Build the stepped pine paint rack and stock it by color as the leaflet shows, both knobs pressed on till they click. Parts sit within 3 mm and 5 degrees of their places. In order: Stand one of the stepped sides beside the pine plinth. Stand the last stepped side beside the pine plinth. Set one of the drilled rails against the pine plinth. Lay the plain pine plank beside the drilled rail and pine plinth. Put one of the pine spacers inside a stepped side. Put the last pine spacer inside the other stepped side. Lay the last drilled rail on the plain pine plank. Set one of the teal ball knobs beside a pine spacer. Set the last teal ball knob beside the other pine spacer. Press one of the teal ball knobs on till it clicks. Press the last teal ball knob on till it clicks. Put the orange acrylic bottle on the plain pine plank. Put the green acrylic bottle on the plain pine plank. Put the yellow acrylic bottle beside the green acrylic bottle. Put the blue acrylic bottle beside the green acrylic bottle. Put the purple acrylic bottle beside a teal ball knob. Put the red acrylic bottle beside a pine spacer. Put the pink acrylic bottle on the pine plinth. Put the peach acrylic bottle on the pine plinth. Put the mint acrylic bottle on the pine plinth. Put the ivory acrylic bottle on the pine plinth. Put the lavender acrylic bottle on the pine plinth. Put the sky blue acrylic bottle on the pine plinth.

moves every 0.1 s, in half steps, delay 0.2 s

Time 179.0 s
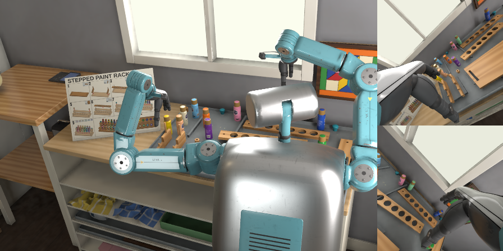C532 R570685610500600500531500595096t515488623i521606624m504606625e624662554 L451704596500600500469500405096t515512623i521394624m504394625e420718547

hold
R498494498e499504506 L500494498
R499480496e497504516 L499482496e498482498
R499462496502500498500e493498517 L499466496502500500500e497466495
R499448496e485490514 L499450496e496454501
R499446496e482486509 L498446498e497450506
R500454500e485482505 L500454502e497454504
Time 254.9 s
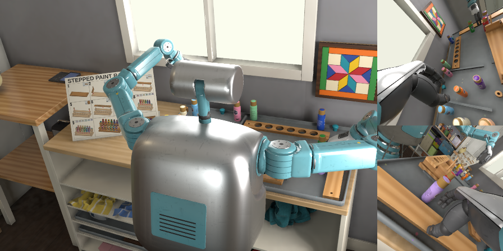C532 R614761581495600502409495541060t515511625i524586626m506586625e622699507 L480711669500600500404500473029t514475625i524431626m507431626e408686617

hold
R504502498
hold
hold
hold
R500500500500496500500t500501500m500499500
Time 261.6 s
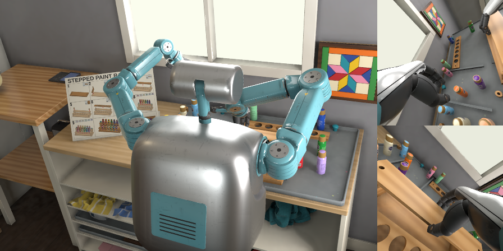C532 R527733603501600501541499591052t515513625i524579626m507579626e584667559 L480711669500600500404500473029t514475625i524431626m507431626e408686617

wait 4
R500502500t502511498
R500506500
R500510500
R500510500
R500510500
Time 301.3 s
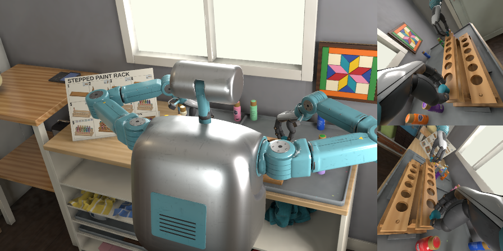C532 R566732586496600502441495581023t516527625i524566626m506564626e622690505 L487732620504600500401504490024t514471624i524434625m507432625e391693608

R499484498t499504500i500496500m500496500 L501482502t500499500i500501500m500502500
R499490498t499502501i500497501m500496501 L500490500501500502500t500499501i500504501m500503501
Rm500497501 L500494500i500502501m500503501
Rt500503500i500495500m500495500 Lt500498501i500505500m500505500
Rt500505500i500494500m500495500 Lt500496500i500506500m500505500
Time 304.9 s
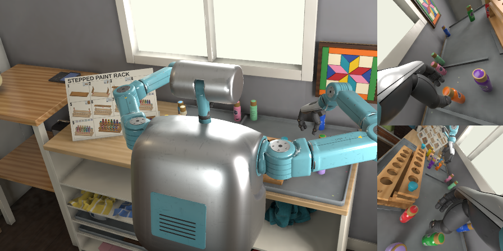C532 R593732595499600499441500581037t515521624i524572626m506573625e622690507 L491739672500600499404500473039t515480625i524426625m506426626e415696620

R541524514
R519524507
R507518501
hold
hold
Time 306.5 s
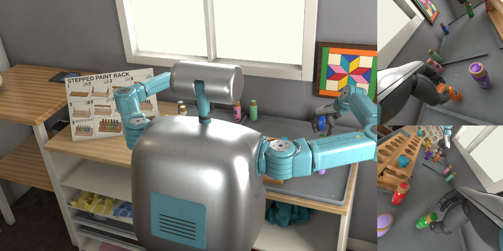C532 R606739600500600499441500581039t515520624i524574626m507574625e621692512 L491746672500600500404500473024t515473625i524434625m506435626e415698620

Lt500493498i500501499m500504498
Lt501488498i500501499m500506499
L500496500
L500482500i499503499
L503466497t500491498m500506498
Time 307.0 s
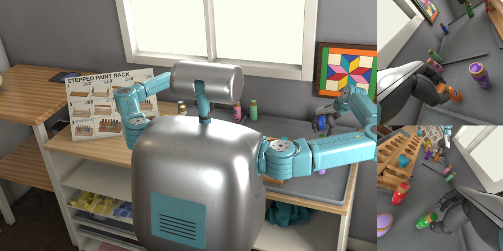C532 R606739600500600499441500581039t515520624i524574626m507574625e621692512 L491746672500600500404500473022t515472624i524435625m506435626e415698620

L513454485i499504499m500507497
L524450471499500498500
L536440453498502495500t500489497i499505499m500507497
L544432436495502494500t500488497m500507497
L543430424497500493500e492468497
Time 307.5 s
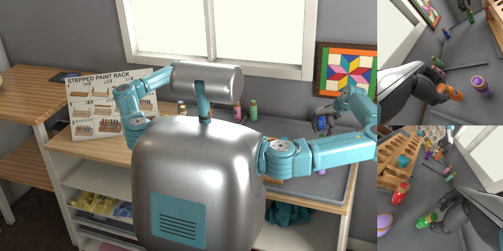C532 R606739600500600499441500581039t515520624i524574626m507574625e621692512 L495736667501600499404501473021t516471625i524435625m506436626e414695620

L537436417496500491500e487468495
L527444409494500492500
L519450401494498492500
L512458396496498491500
L507464394496500491500
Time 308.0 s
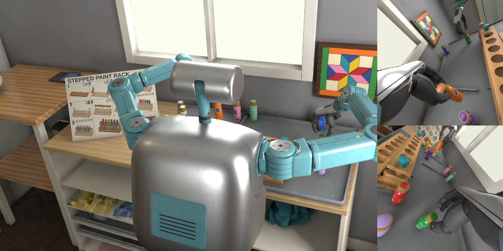C532 R606739600500600499441500581039t515520624i524574626m507574625e621693512 L505719646508600496404507473021t516471625i524435625m507436626e412688619

L505470395495500494500
L504476397496500495500e488482492
L505486412496500495500e490482493
L503496433
L501512462
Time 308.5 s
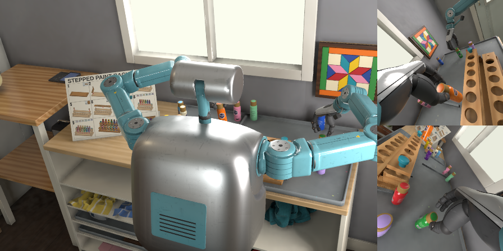C532 R606739600500600499441500581039t515520624i524574626m507574625e621692512 L507711618515599494405512472021t516471625i524435625m507436626e406684616

L502522484
L501518497499502498500
hold
hold
L500500500
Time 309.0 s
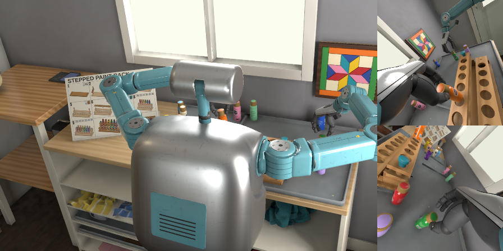C532 R606739600500600499441500581039t515520624i524574626m507574625e621692512 L507714611516598492405514472021t516471625i524435625m507436626e405683616

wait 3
R500514500 L498506501
R500528500t500503500i500497500m500498500 L496514502
R500534500t500505500i500494500m500495500 L495516502502500499500
R500528500t500505500 L493512503
R500518500t500504500i500494500m500495500 L493510503
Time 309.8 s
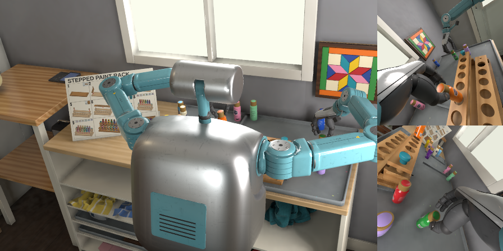C532 R606743600500600499441500581036t515521624i524572626m507573625e621693512 L507716611516598493405514472021t516471625i524435625m507436626e405684616

Rt500504500i500494500m500495500 L496510502501500502500
Ri500494500m500495500 L504512498503500507500
Rt500504500i500494500m500495500 L511514495506500513500
Rt500499500i499499499m500495500 L515518493507500515500
Rt500503499i499497499m500500499 L515522493507500515500
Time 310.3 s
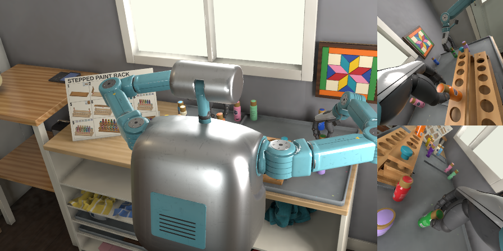C532 R606746600500600499441500581023t515526624i524564626m507565625e621695512 L506719612513599495405511473021t516471625i524435625m507436626e404686615

Rt500508498i499496499m500499499 L513524494507500515500
R500498500t501511498i499495499m500498499 L511522495505500511500t500491498i500504499m500505499
R500482500t501510498 L507512497502500505500t500497500i500501500m500502500
R494466501t501510498i499494498m500496498 Lt500501500i500499500m500499500
R478460501502500499500 Lt500501500i500498500
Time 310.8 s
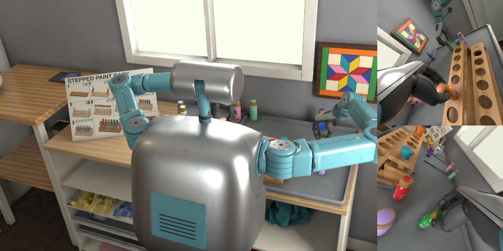C532 R606746600500600499441500581022t515527624i524563626m507565625e621695512 L509725610502600500404501473021t516472625i524435625m507435626e413684619

R460460503504500498500i499493498m499495498 L500496500t500502500i500498500m500498500
R436454504504500498500t501511497e500476500 L500480500t500502500i500497500m500498500
R417446506504500498500 L498464501t500505500i500495500m500494500e500474496
R407444507505500498500m500496499 L493462508501498502500m500495499e493472494
R404444506505500498500 L485468515501494502500t500500499i499500500m500499499e486482493
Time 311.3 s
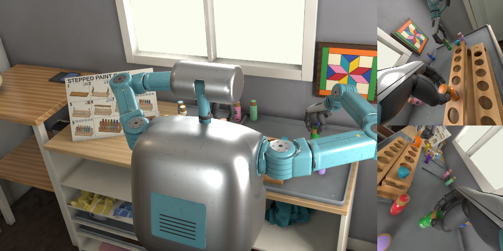C532 R596734601501600502441499581021t515527624i524562626m506564625e621691511 L509722610502600500404501473028t515475625i524432625m507433626e414683619

R403444504505500498500 L469484534500488500500t500503499i500497500m500497499
R403444504508500499500 L450496551500484500500
R402446500508500499500 L434506563500482500500
R400450497507500497500 L425514568500482500500
R396458494507500497500 L422520570500486500500
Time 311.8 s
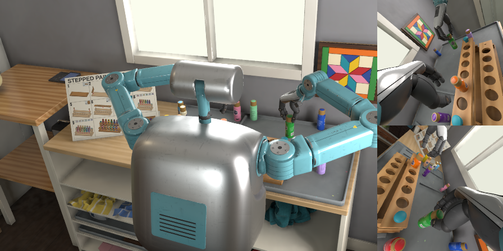C532 R570720602504600508441496581021t515527624i524563626m506564625e619683517 L501717619501600500407501464038t515480624i524427625m507427625e408680616

R396464492506500499500e473458547 L421524568499488503500
R395474490506500499500e467454550 L420528566501490502500
R398486487505500498500 L419532563500494500500
R415498487504498498500 L417532564500494500500
R437504491 L419530563501494502500
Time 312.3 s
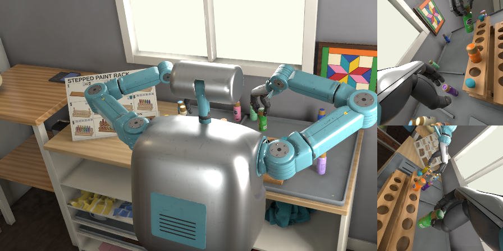C532 R543710600506599514441493581021t515527624i524563626m506564625e613673529 L480723637501600500412501453039t515480624i524426625m507426625e391687608

R466516493 L420528562501492502500e469504470
R486526498 L419528563500490500500
R497520499 L419526563500488500500
R500508500502500499500 L423526559501488502500
L439522549501490502500
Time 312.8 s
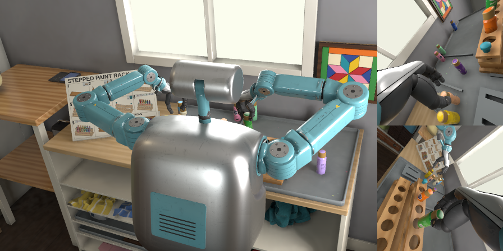C532 R532714598507599515441492580021t515527624i524563626m506564625e608670538 L458731653501600499415500447039t515480624i524426625m507426625e381690599

L455522536501492502500
L476526520
L492528506500498500500
L500520500
hold
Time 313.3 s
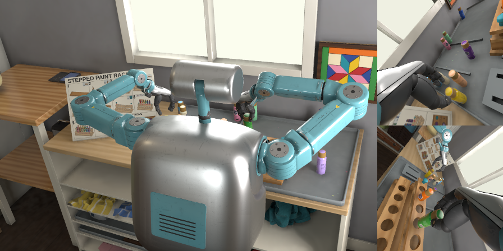C532 R532714598507598516441492580021t515527624i524563626m506564625e608671538 L446738663500600499419500442039t515480624i524426625m507426625e379692596

hold
hold
hold
R497506499 L502514499
R496512495 L503528497t500497500i500503500m500502500
R494514492 L501534497t500495500i500505500m500505500
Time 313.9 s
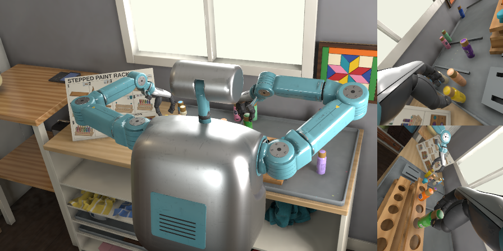C532 R532714598507598516441491580021t515527624i524563626m506564625e608671538 L446739663500600500419500441039t515480624i524426625m507426625e379693596

R496512491 L499528498i500505500
R497510493 L500516500t500496500i500505500m500505500
R498510496498500501500 Lt500497500i500505500m500505500
R502512504493500503500 Lt500497500i500505500m500505500
R505514511487500506500 Lt500497500i500506500m500505500
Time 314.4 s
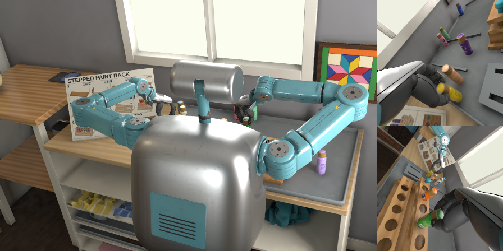C532 R531718597507599516441492580021t515527624i524563626m506564625e608672538 L446746662500600499419500441028t515475624i524433626m507432625e379694596

R507518515485500507500 Lt500501500i500506500m500502500
R507522515485500507500 Lt500497499i499502499
R506524513487500506500 Lt500492499i499502499m500502499
R506524513489500505500t501508499i499495499m500496499 L500498500t501491498i499501499
Rt500503500i500498500m500499500 L499482498i500503499m500503499
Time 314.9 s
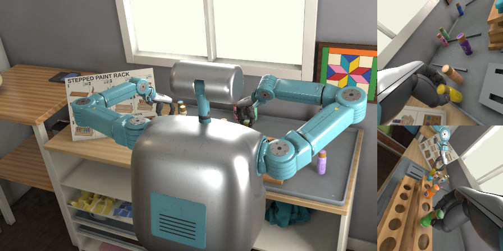C532 R532723599502600504441498581021t515527624i524563626m506564625e608675540 L446746662500600499419500441023t515475624i524437626m507436625e379694596

Rt500499500i500501500m500501500 L500464496i499505499m500504499
R499498498500500500500m500502500 L504448479499498498500
R500496500t500498500i500502500m500502500 L511438462499496498500t500493499
R500480500t500498500i500503500m500503500 L525430447499496498500t501491498m499505498
R503466501500502500500i500502500m500502500 L540426438498498496500t501490498i500505498
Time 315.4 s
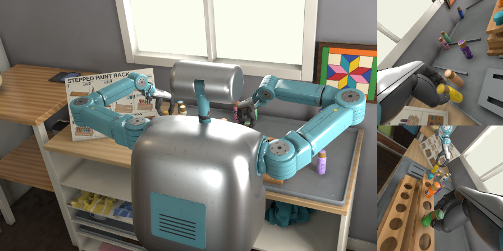C532 R532725600500600500441500581024t515526624i524564626m506566625e608678541 L447738659501600499420500441022t515473624i524437626m507436625e378693595

R513474510502514499500t500493500i500509500m500507500e498478495 L558428439498498495500t501489498
R525494522502528499500t500495500 L574434445e520480526
R537510529504536498500i500506499 L589444454497500497500i499505499e536474541
R545518532504538498500 L597450461498502496500
R553522535504540498500t501500500 L600460464498502495500
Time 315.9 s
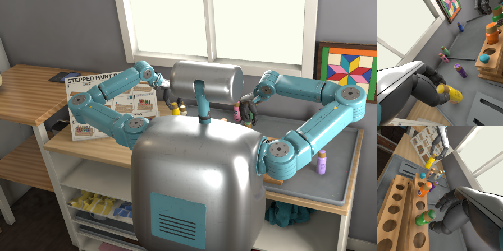C532 R536720603501600501452499588038t514520624i524573626m506573626e607674540 L461720644504600498421502439021t515473624i524438625m506437625e378690595

R560524541504540498500 L603464467498502495500
R570522543505538498500 L606468468498504495500
R578522546506538499500 L606470468e580466547
R586522549506540499500 L605474466498502496500
R591520551505540498500e501510502 L605480460498502495500
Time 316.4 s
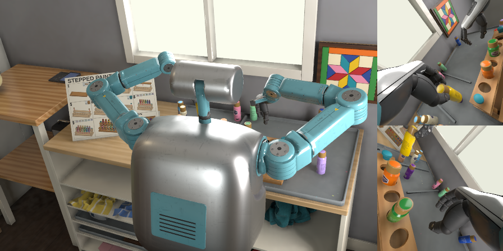C532 R552726614503600504486497599039t515520624i524574625m506574626e609676539 L489710635508600496420504441021t515473624i524437626m506436625e394683609

R596520553505538498500e501510502 L600486449497502493500
R596516553505538498500e497510508 L589492438499502492500
R596516553505538498500e493510514 L569502423499502492500
R594514554505538498500 L545514414497500493500
R590514549505538498500 L519522421
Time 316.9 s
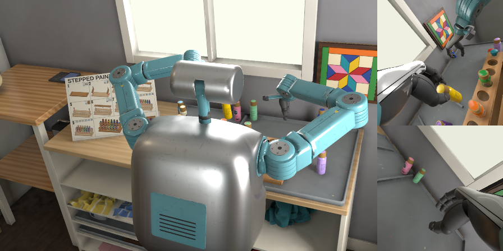C532 R577731628506600506522492597039t515520624i524574625m506574626e609680539 L515706622512599494419506442021t515473624i524437626m506436625e416676618

R587512547505538498500 L504528437498498496500
R579510544505538498500 L498530461
R571508541505538498500 L498530486497500499500
R562506536505538498500 L499520498
R556506532505538498500
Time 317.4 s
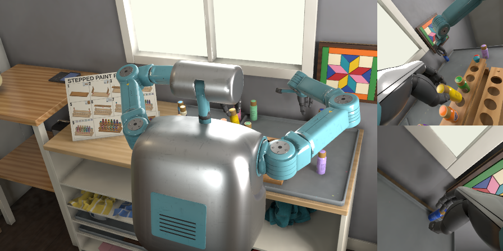C532 R600734640510599508554488583039t515520624i524574625m506574626e606683545 L519712606516599493420509441021t515473624i524437626m506436625e423675620

R550504528505538498500e463504539
R542504525505538498500
R536502521505540498500
R531506519504538498500
R521514513504526498500
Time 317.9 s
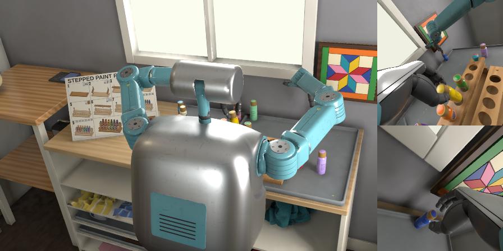C532 R614736648514599508579484559039t515520624i524574625m506574626e597686555 L519714606516598492420508441021t515473624i524437626m506436625e422677620

R510522507502516499500
R503516503
hold
R501502502
R501502502500500500500 L500500500
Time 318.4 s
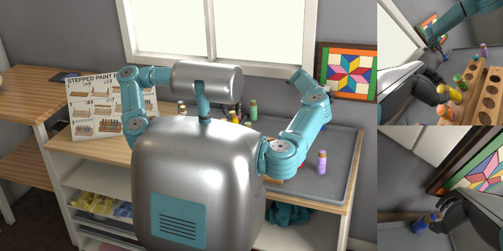C532 R618739650515599507588483543039t515520624i524573625m506574626e588690562 L519714606516598492420508441021t515473624i524437626m506436625e422677620

Ri500501501
hold
hold
R498516501i500501500 L502506504497500499500
R500530500t500503500i500496500m500497500 L501514506497500497500
R500534500t500505500i500493500m500495500 L496516506497500497500
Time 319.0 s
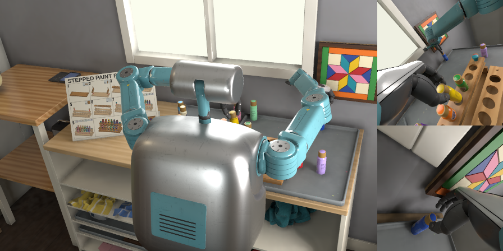C532 R618739650516598508589483543039t515520624i524574626m506574626e588690562 L519714606516598492420508441021t515473624i524437626m506436625e422677620

R500528500t500505500i500493500m500495500 L493512503
R500516500t500505500i500493499m500495500 L493510503
Rt500504500i500493499m500495500 L496512502501500502500
Rt500504500i500493500m500495500 L504514498503500507500
Rt500499500i500499500m500494500 L511514495506500513500
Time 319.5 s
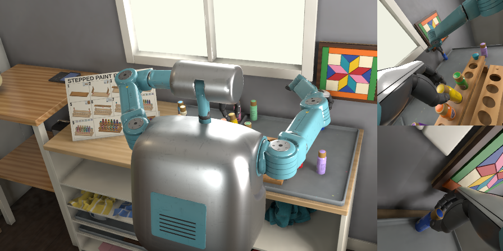C532 R618746650515599507588483543027t515525624i524566626m506568626e587694563 L518717607517598490420508441021t515473624i524437626m506436625e420680620

Ri500501500m500494500 L515518493507500516500
Rt500504499i499496499m500499499 L515522493507500516500
Rt500510498i499494499m500499499 L513524494506500513500
R500498500 L511522495505500511500t500492498i499504499m500503499
R497484499t501509498m500497498 L507512497t500497500i500501500m500501500
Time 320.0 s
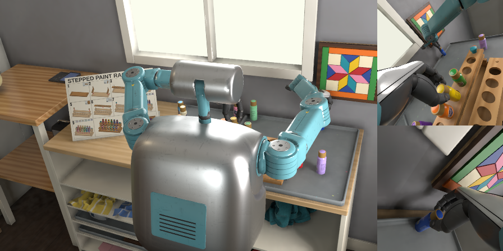C532 R618746650515599507588483543023t515524625i524563626m506562626e587694563 L520722606506600495419502441021t515473624i524437626m506436625e428678621

R494468496500498500500t501509498i499494498 Lt500501500i500499500m500499500
R480464485499494503500 Lt500501500i500499500m500499500
R463468471498488505500t501510498m500497499e545464464 L500496500t500502500i500498500m500498500
R442470454499482507500t502511498i499494498e559458450 L500482500t500502500i500497500m500498500e498482496
R425466440498478510500t502512497i499493498m500496499 L498466501i500498500
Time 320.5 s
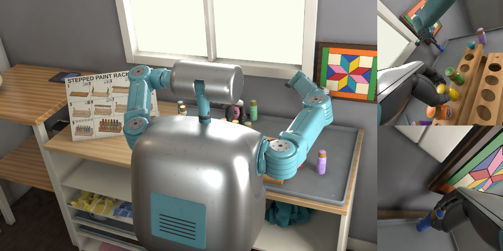C532 R616741649515599507588484545021t515526624i524562626m506563625e590691561 L521725606501600497419499441024t515474625i524436626m506435626e433678622

R418462434496474511500 L490460513t500506500i500491500m500493500
R417460437496474511500 L480464529501498502500m500493500
R416460439496472511500e531470456 L464470551501494502500t500503500
R416456439496472511500 L450480570502492499500
R416452439495472509500 L443500583502492499500
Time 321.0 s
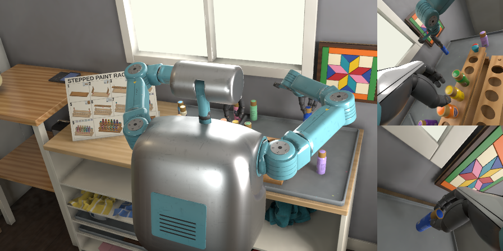C532 R597732634506599508578490562021t515527624i524562626m507563625e604682547 L519717608501600497419499441037t515480625i524428626m506429626e430674620

R418452438495474509500 L442522585501492502500
R418456440495474509500e509476476 L445542584501490502500
R418458438495474509500e504474480 L448554580503490501500
R415460437495476509500e501476487 L451562577503490501500
R415462437497480508500e498474490 L453564571503490501500
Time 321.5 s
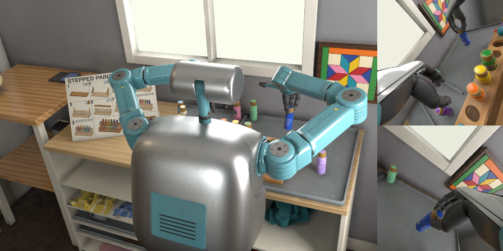C532 R575720618497600506561497579021t515527624i524562626m507563625e609675539 L505719629501600498424499435039t515480625i524426626m506426626e413680618

R415470437497482508500e494474496 L460560562503490501500
R418476438495482509500e489474500 L468550547
R430484446497486508500e489482505 L482540528500496500500
R446494458498490505500 L492532512
R468510477497494503500 L497518503
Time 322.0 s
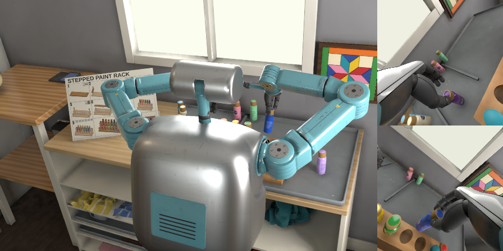C532 R553712601490599503545502589021t515527624i524562626m507563625e608668536 L494735646500600499430500429039t515480625i524426626m506426626e404688616

R485522491
R497518499
R500508500
hold
L500500500
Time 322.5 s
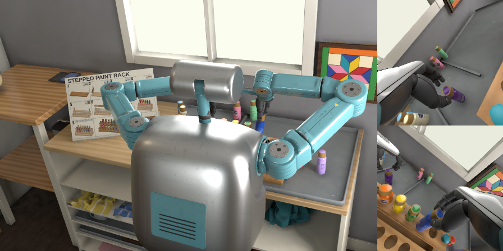C532 R545714596487599501541504591021t515527624i524562626m507563625e607668538 L493739648500600499430500428039t515480625i524426626m506426626e404690615

hold
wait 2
R503506501507500501500 L500514500
R507512501512500501500 L501528502t500495500i499505500m500503500
R510514502 L502534499t500493500i499507500m500506500
R508512503 L502530499t500493500i500507500
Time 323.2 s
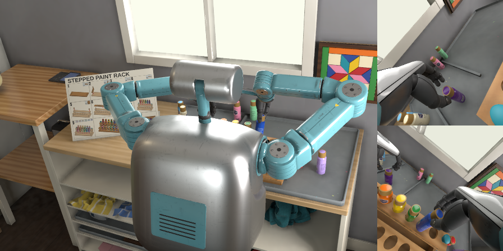C532 R546715596487599503541503591021t515527624i524562626m507563625e607669538 L493740648500600499430500428039t515480625i524426626m506426626e404690615

R506512504 L500518500t500494500i500507500m500506500
R505510502501500497500 Lt500495500i500507500m500506500
R497512499503500492500 Lt500498500m500506500
R489514496505500487500 Lt500497499i500503499m500501499
R484520494506500484500 Lt501492498i499504498m500502498
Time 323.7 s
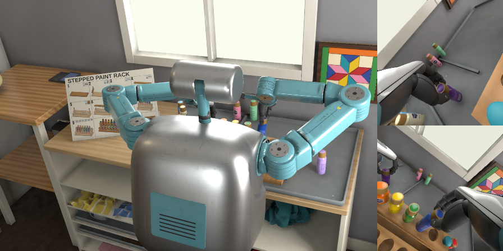C532 R548718597487599506541500591021t515527624i524562626m507563625e609672536 L493746648500600499430500428023t515472625i524435626m506434626e404693616

R484522494506500484500 Lt501488497i499505498m500503498
R487524495505500487500 Lt501488496i499506498m500504498
R489522496504500489500t502509498i499494498m500497499 L500496500t501488497i499507498m500505498
R492512497504500494500t501503500i500498500m500499500e489496514 L502482499
Rt500499500i500501500m500501500e494492505 L505466496e503480501
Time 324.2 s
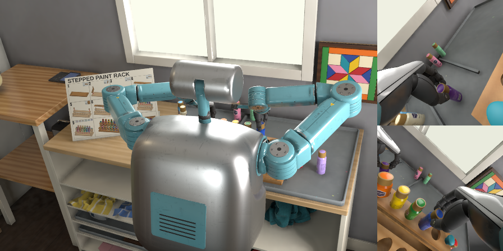C532 R545723596500599511540490591021t515527624i524562626m507563625e604671543 L493746648500600499430500428021t515472624i524436626m506435625e404693616

Rt500499500i500501500 L516460486
R502494499t500499500i500502500m500502500 L532456475
R502484499t500498500i500503500m500503500 L553454461499502498500
R503470501i500502500m500502500 L570446451
R514476496497494499500t500493500i500509500m500508500 L578444445498502496500e570466519
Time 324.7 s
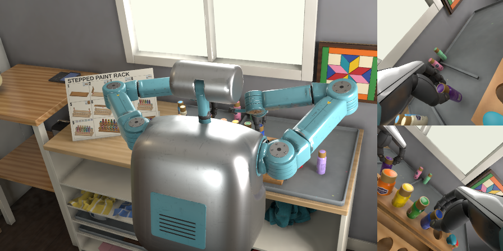C532 R544724595503599513540487591025t515525625i525564626m507565625e603670545 L496738645500600499430500428021t515472624i524436626m506435625e406689617

R531490491496486500500t500495500 L582448443498502496500
R556506484491478500500t500497500 L586452446498502496500
R578514478491472500500i499502499 L587454445498500496500
R591516474492468501500t500501500e563540377 L590458446498500495500e589470502
R595518473492466501500e550540372 L590464446498500495500e592474496
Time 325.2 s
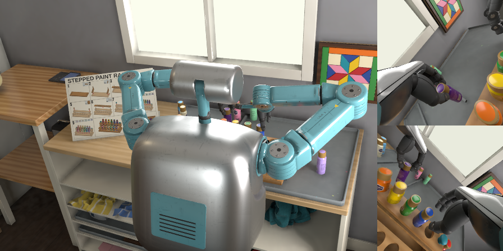C532 R550721593502600509531491595039t515519625i525573626m507573625e609671536 L517725632503600498429501430021t515472624i524436626m506435625e424682621

R590530477491466500500 L590470446498498495500e590476490
R581546479493466499500 L590474442497498493500e592482485
R563556485494470501500 L584476434496498491500e583480480
R546556490496476500500 L572476426498498490500
R526548495497484499500 L551476414499498492500
